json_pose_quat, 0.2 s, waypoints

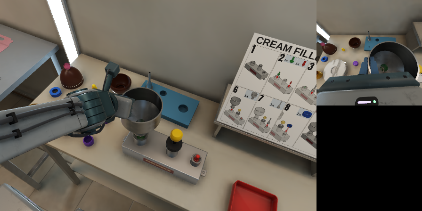R 510 19 262, 69 17 -71, 25 -97 0, 7. Camera 219 -242 765, 53 26 -81, 51 -86 6
{"arm": {"position": [0.510, 0.019, 0.262], "rotation": [0.046, -0.916, -0.117, -0.381], "gripper": 0.007}}

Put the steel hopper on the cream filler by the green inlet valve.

{"arm": {"position": [0.511, 0.019, 0.256], "rotation": [0.041, -0.915, -0.119, -0.382], "gripper": 0.000}}
